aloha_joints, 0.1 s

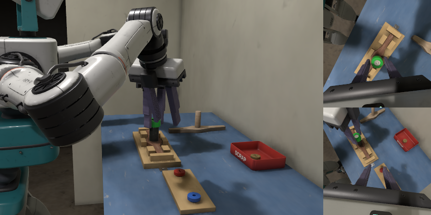R joints 84 76 -56 127 -78 88 11, 401 -251 166, 32 30 -90, 67 -74 0, 45. L joints 102 4 -90 81 -78 93 21, 434 -47 96, 0 0 -100, 83 55 0, 53. Torso joints 297. Base. Camera 129 -975 375, 33 92 -23, 94 -33 2
[1.784, 0.065, -1.570, 1.421, -1.359, 1.618, 0.374, 0.41, 1.470, 1.320, -0.970, 2.213, -1.363, 1.539, 0.194, 0.35, 0.297, 0.000, 0.000, 0.000]

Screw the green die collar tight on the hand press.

[1.814, 0.065, -1.609, 1.422, -1.327, 1.584, 0.822, 0.41, 1.469, 1.320, -0.971, 2.214, -1.364, 1.538, 0.194, 0.35, 0.297, 0.000, 0.000, 0.000]
